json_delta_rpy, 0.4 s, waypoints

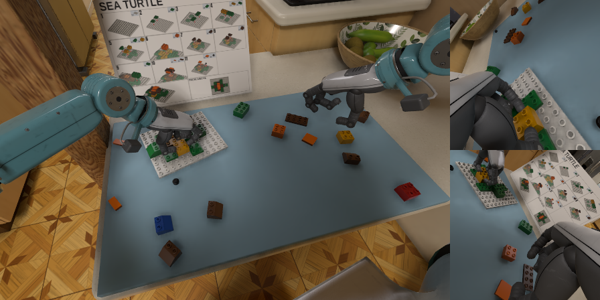R 428 -378 135, 0 0 -100, 91 42 0, 26, tips 16 19 106, 16 76 108, 7 44 74. L 558 -69 37, 1 3 -100, -13 99 3, 16, tips 18 -25 107, 18 -67 108, 6 -44 63. Base. Head -24 52. Camera 198 -30 471, 56 -25 -79, -41 -91 0

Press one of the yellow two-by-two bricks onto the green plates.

{"right": {"position": {"x": 0.5, "y": -0.1, "z": -0.2}, "thumb": {"thumb_x": 0.1, "thumb_y": -0.3, "thumb_z": -0.5}, "index": {"index_x": -0.4, "index_y": 0.2, "index_z": -0.1}, "middle": {"middle_x": 0.0, "middle_y": 0.0, "middle_z": -0.3}}, "left": {"position": {"x": -1.7, "y": 3.3, "z": -17.7}, "rotation": {"roll": 1.3, "pitch": 2.1, "yaw": -0.1}, "grip": 0.01, "thumb": {"thumb_x": 0.1, "thumb_y": -17.0, "thumb_z": -6.9}, "index": {"index_x": 3.0, "index_y": 18.0, "index_z": -9.0}, "middle": {"middle_x": 0.0, "middle_y": -1.0, "middle_z": 0.0}}, "base": {"forward": 0.2, "left": 0.0, "turn_left": 0.0}}
